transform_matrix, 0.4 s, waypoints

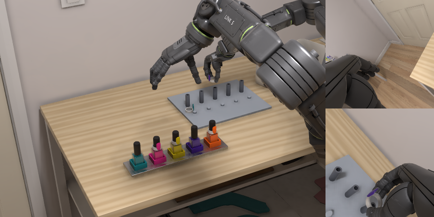R 526 -384 112, 0 -1 -100, 80 -60 1, 22, tips 13 20 105, 20 53 105, 5 54 105, -8 33 49, -18 33 44. L 433 216 412, 0 0 -100, -93 -38 0, 81, tips 13 10 103, 18 -89 104, 3 -90 105, -11 -90 102, -24 -88 86. Base. Camera 34 1256 993, 33 -80 -51, -93 -36 -4
right matrix: 0.597 0.802 0.005 0.526 0.802 -0.597 -0.007 -0.384 -0.003 0.008 -1.000 0.112; gripper: 0.022; thumb: 0.013 0.020 0.105; index: 0.020 0.053 0.105; middle: 0.005 0.054 0.105; ring: -0.008 0.033 0.049; little: -0.018 0.033 0.044
left matrix: 0.380 -0.925 -0.002 0.433 -0.925 -0.380 0.002 0.216 -0.003 0.001 -1.000 0.412; gripper: 0.081; thumb: 0.013 0.010 0.103; index: 0.018 -0.089 0.104; middle: 0.003 -0.090 0.105; ring: -0.011 -0.090 0.102; little: -0.024 -0.088 0.086
base: 0.000 0.000 0.000

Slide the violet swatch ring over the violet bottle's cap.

right matrix: 0.264 0.964 0.001 0.519 0.964 -0.264 0.002 -0.319 0.002 0.001 -1.000 0.117; gripper: 0.007; thumb: 0.014 0.029 0.103; index: 0.019 0.050 0.104; middle: 0.005 0.050 0.104; ring: -0.008 0.034 0.049; little: -0.018 0.034 0.043
left matrix: 0.380 -0.925 -0.001 0.433 -0.925 -0.380 0.002 0.216 -0.002 0.001 -1.000 0.412
